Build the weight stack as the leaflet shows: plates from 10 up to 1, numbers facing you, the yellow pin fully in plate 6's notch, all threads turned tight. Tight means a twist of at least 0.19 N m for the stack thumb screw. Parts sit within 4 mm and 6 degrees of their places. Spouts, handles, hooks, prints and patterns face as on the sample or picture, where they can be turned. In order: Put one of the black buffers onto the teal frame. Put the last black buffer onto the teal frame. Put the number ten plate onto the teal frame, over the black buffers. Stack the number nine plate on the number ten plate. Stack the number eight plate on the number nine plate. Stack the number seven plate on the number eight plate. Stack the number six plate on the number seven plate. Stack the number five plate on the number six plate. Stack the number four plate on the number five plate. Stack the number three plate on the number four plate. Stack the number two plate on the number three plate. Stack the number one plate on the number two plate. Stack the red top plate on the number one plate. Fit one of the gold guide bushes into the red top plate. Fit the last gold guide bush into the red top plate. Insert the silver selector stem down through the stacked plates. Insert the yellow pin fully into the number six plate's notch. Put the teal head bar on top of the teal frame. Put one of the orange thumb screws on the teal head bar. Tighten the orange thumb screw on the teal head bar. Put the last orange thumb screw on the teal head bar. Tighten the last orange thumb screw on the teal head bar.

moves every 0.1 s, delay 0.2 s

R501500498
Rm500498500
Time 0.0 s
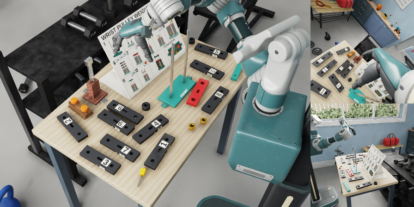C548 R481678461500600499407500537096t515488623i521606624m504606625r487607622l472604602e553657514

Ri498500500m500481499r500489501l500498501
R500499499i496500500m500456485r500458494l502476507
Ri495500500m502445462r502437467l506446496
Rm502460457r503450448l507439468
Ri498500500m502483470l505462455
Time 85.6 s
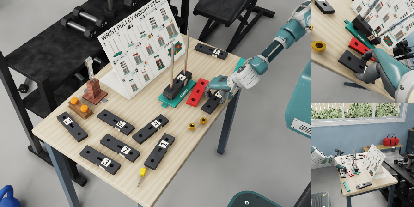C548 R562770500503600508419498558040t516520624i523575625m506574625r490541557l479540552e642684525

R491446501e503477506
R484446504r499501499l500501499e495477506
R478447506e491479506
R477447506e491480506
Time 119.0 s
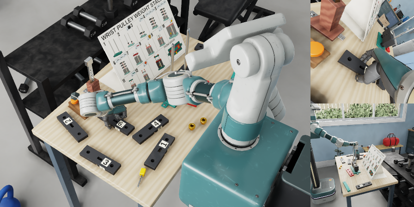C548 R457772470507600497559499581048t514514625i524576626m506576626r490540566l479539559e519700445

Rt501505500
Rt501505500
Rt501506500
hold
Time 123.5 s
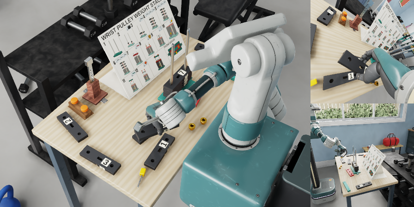C548 R499746442507600506458498591040t514519624i524574626m506574625r489543556l478542551e570683467

hold
B501498497
B504492490
R500498499 B508483478
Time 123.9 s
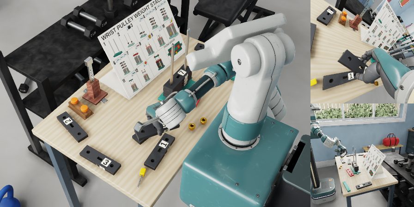C548 R499746442507600506459498591040t515519625i523574626m506574625r489543556l478542551e571683467

B512473466
Rt502535488 B516465455
B519458447
B521453440
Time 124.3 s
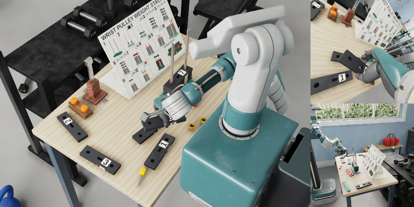C548 R512746460508600505469498595040t515519625i523574626m506574625r489543556l478542551e584683475

B522450436
B522448433
B522448434
B522450436
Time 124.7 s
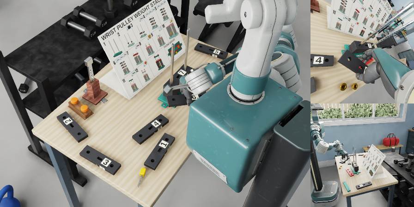C548 R536746485508600503485498599040t515519625i523574626m506574625r489543556l478542551e612683489

B520454441
B518459447
B515466455
B512474465
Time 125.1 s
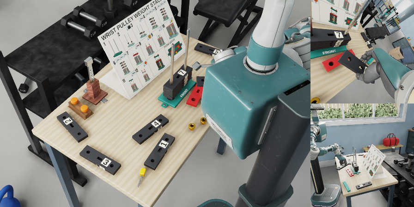C548 R566746507509600502502498600040t515519625i523574626m506574625r489543556l478542551e641683497

B508482477
B504491489
hold
hold
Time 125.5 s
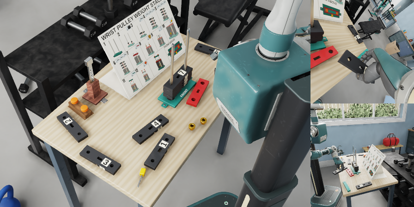C548 R580746514509600501510498599040t515519625i523574626m506574625r489543556l478542551e654683499

hold
hold
Rt502535489
hold
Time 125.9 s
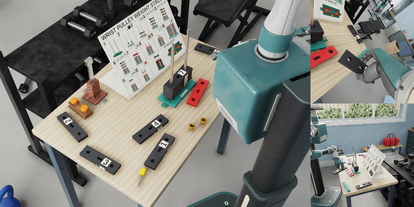C548 R579746513509600501510498600040t515519625i523574626m506574625r489543556l478542551e653683499

hold
hold
R492489499500496500500
R484479501500491500500
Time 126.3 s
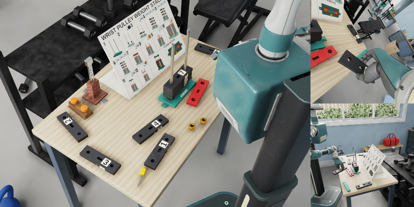C548 R579746514509600501510498599040t514519625i523574625m506574625r489543556l478542551e654683499

R476468502500487500500
R471460502500484499500
R469455501500481499500
R469453500500480500500e488481513
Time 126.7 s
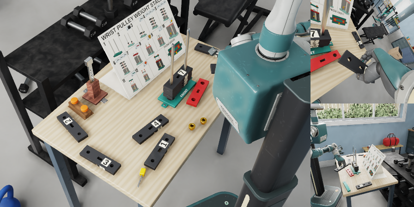C548 R571735515509600503493498600040t514519625i523574625m506574625r489543556l478542551e650680503

R470452499500481500500e488479514
R471450499501481500500e487478513
R471451497501481500500e486480512
R471452496500481500500e485480511
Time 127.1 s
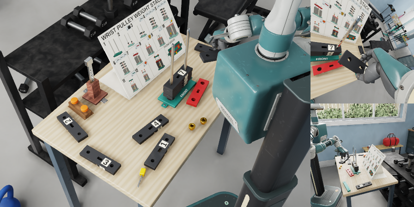C548 R558716515509599505465498594040t514519625i523574625m506574625r489543556l478542551e644673509

R470455496500481499500e483479512
R467458496500481500500e481480512
R462464496500481500500e476485512
R458470497500481500500e470488511
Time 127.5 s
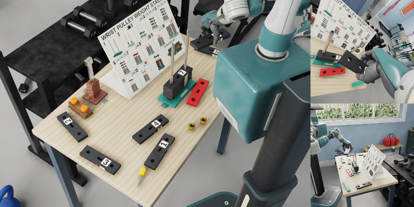C548 R546698514508599508440498580040t514519625i523574625m506574625r489543556l478542551e635664514

R454477499501482500500e466490510
R454485500501483500500e466494508
R464496500500487500500e476501505
R478506499500492500500e487506502
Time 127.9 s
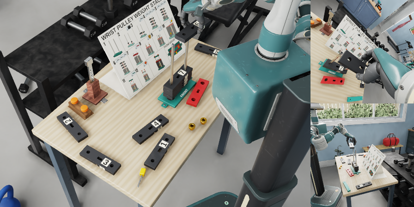C548 R527689514506599510421498561040t514519625i523574625m506574625r489543556l478542551e621660518

R492507498e495506500
Re501502500
R500498498
hold
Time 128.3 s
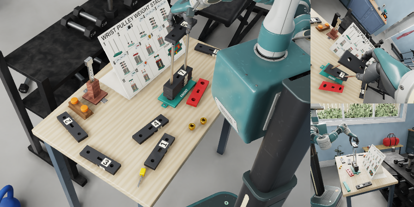C548 R522691514505599510417499556040t514519625i523574625m506574625r489543556l478542551e617662519

hold
hold
hold
R499497499
hold
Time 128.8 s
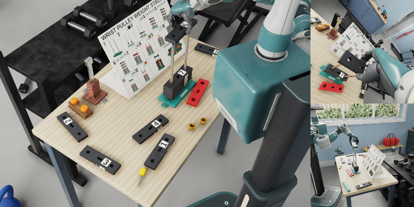C548 R522691514505599510417498556040t514519625i523574625m506574625r489543556l478542551e617662519

hold
R499497498
hold
R499498498
R500503498
R500509497
R500512497501501501500
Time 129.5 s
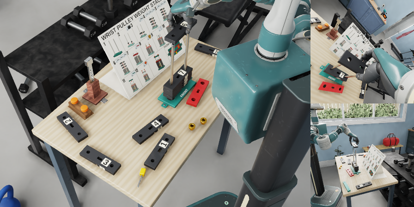C548 R521691514505599511417498556040t514519625i523574625m506574625r489543556l478542551e617662519

R500511498
R500510498
R500507498
R499503498
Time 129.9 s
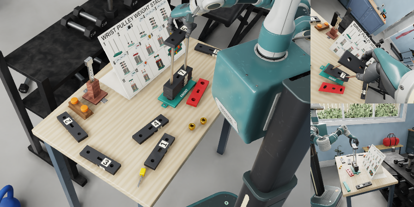C548 R521697514504599511418497557040t514519625i523574625m506574625r489543556l478542551e618666518

hold
hold
hold
R500510498
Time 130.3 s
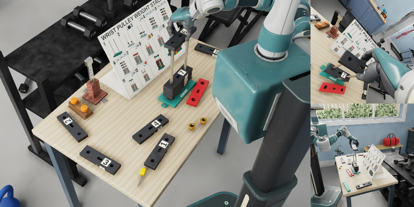C548 R521699514504599511418497557040t514519625i523574625m506574625r489543556l478542551e618667518

R500524498
R500538499
R499545499e505522494
R500549498e505523493
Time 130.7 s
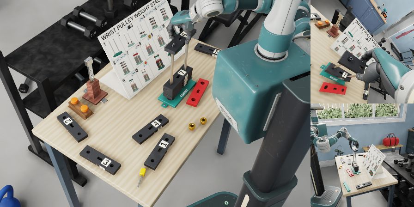C548 R521706514504599511418497556040t514519625i523574625m506574625r489543556l478542551e619672517

R500550498500500500500e504524492
R500550499e505523492
R499548499e502523491
R500542498e501520492
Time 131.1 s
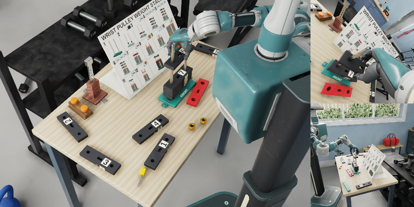C548 R521728514505599511418498557040t514519625i523574625m506574625r489543556l478542551e621682514

R500534498e501516493
R500524499e500511495
R499514499e500507497
R500506498e500502499
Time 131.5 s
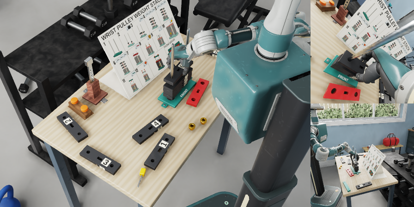C548 R521745514505599511418498557040t514519625i523574625m506574625r489543556l478542551e621690511

R500500498
hold
Rt505535489i499483496
R500500499t503527493i499487498m500487496
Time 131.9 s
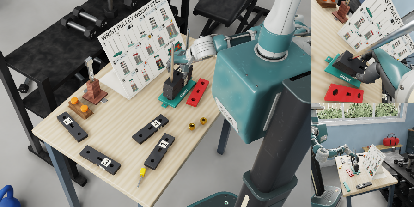C548 R521749514504599511418498557040t514519625i524574625m506574625r489543556l478542551e621690511

Rt501509499i500495500m500495499
Rt499500500i499500500m500501500
Rt500499500i499501500m500501500
Rt500499500i500502500m500502500
Rt500499500i500502500m500502500
Rt500494499i500505499m500505499r500499501l500499501
Rt501492499i500508499m500507499r500499502l501498505
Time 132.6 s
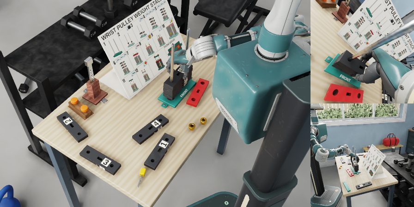C548 R521749514504599511418497557045t514516625i524576626m506576626r489543556l478542551e621690511

Rt501495500i500505500m500505500r500498506l500499503
Rt501499500m500502500r500499504l501498505
Rr501497504l500500503
Rm500499500r501498503
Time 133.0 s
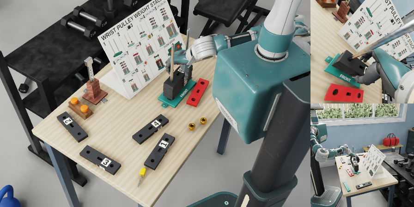C548 R521749514504599511418498557059t514509624i524583625m506583625r490541560l478541554e621690511

Rt500501500r500499503l501500502
Rr500501504l501499503
Rr500501502l500500501
Rr500501501l500499501
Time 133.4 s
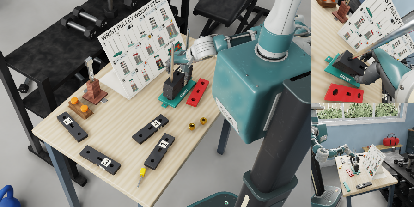C548 R521749514504599511418498557057t515511624i523583626m506582625r490539564l478540558e621690511

R500497498
R502487497r500500501
R507477494
R520474485
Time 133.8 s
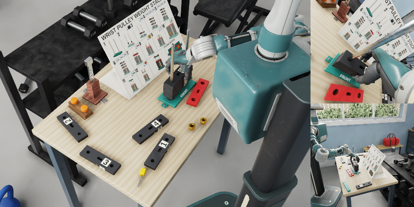C548 R522748514504599511418498557057t515511624i523583626m506582625r490540566l478539559e622690511

R532477477500501500500
R538478480500506500500
R538479488500511500500
R536481500500516499500e526487495
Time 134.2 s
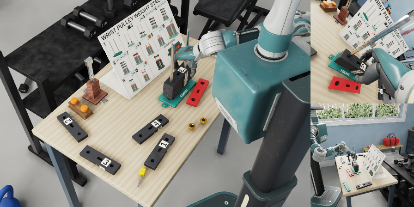C548 R532738507504599511418497558057t515511624i523583626m506582625r490540566l478539560e632686510

R534485512499518499500e524487494
R532490522499519500500e525488492
R531495530500520500500e524488492
R529498537500520500500
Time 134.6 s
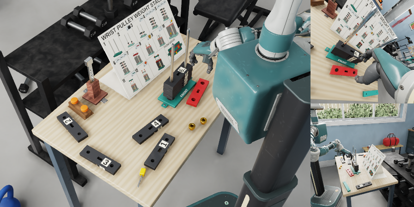C548 R547731509506599509434498575057t515511624i523583626m506582625r490540566l478539560e643681507

R527502542500519500500
R524507545500519500500
R520510547500519500500
R516512548500519500500
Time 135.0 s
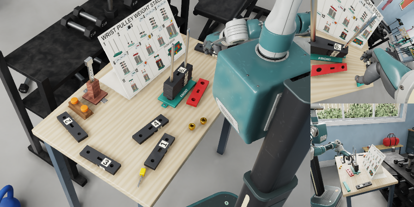C548 R560731528508600506461498592057t515511624i523583626m506582625r490540566l478539560e650678504

R514515548501519500500
R511516546501520500500e488505506
R508518544501520500500e483506508
R504518543501519500500
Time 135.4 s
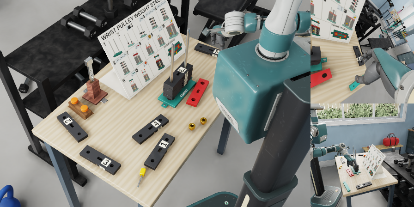C548 R566737547509600503484498599057t515511624i523583626m506582625r490540566l478539560e647680505

R502519541501519500500
R500519537501519500500
R498519534501519500500
R496519531501519500500
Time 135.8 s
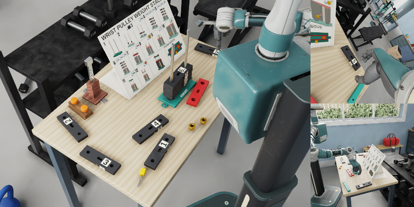C548 R568745565509600501513498599057t515511624i523583626m506582625r490540566l478539560e636684509

R494519528501519500500
R494517522501516500500
R495512516501512500500
R497506508501507500500
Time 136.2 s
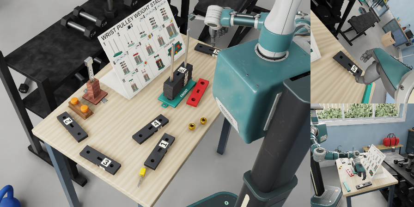C548 R566753578508600498540498592057t515511624i523583626m506582625r490540566l478539560e620689511

hold
hold
hold
hold
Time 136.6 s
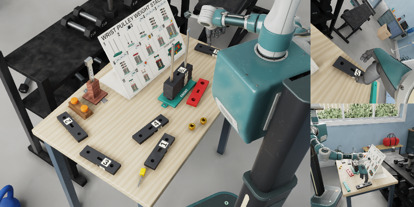C548 R565755582508600498547498588057t515511624i523583626m506582625r490540566l478539560e616690511

hold
R499513499e495501500
R500526499e492507497
R500529499
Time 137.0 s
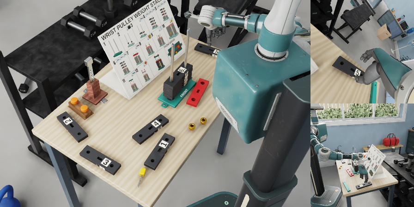C548 R565757582508600498547498588057t515511624i523583626m506582625r490540566l478539560e616690512

R500525499
R500521499
R499517498
R499509498
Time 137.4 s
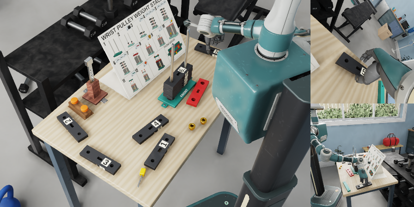C548 R565769582508600498547498588057t515511624i523583626m506582625r490540566l478539560e612695510

hold
R500499499
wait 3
Rt500505500i500496500m500495500
hold
Rt500505500i500495500m500495500
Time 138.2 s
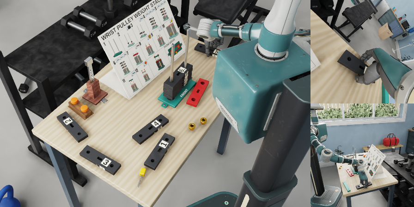C548 R565771582508600498547498588056t515511624i523583626m506582625r490540566l478539560e610696509

Rt500504500i500495500m500495500
Rt500504500i500494500m500496500
Rt500504500i500494500m500501500
Rt500505499i500497499m500498499
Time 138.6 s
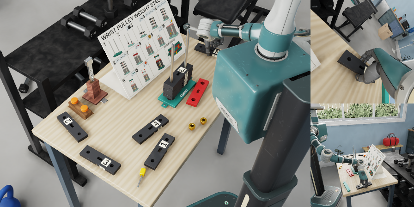C548 R565771582508600498547498588045t515517624i523576626m506576625r490540566l478539560e611696509

Rt501518497i499491498m500491498r500500498l501501498
Rt503530492i498485496m500485496r500500497
Rt503533490i498483496m500484495l501500497
Rt503534490i499481496m499483495r500500497l500500497
Rr500500497
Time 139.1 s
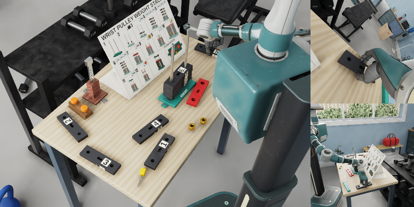C548 R565771582508600498547498588040t515519624i523574625m507574625r490540564l479540557e611696509

Rr500500497l500500498
Rt503534489r500500497l500501498
hold
R500494498r500501497l500501498
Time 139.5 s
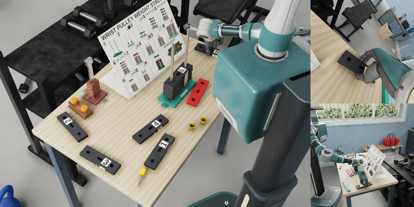C548 R565771582508600498547498588040t515519624i524574626m506574625r491540560l479540554e611696509

R500483498
R499468499
R498454499r499501499l500501498
R495448493500496501500e517480508
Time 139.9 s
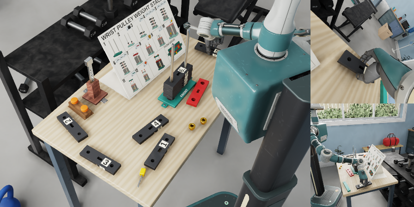C548 R565766582508600498547498588040t515519624i524574626m506574625r491540557l479541552e613694510

R488450485500488500500e520480506
R482453478500483500500i497482495r500502499e519482504
R479456474500481499500e516484503
R479456474500480499500e515483503
